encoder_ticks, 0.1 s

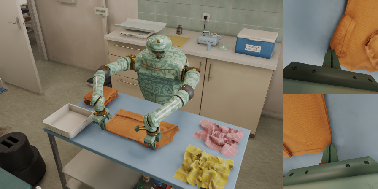R joints 118 11 -116 50 -93 100 -87, 665 -134 14, -10 1 -100, 100 0 -10, 2. L joints 118 16 -120 44 -92 103 -99, 680 219 15, -12 -1 -99, -99 -2 12, 3. Torso joints 165. Base. Camera 1613 669 1001, -75 -41 -52, -48 88 -2
3392,2173,724,2620,987,3187,1056,2,3391,2234,678,2547,1004,3222,916,3,165,0,0,2048

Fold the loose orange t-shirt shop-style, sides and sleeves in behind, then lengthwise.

3406,2185,726,2652,983,3180,1077,3,3409,2246,678,2579,1001,3220,933,1,165,0,0,2048
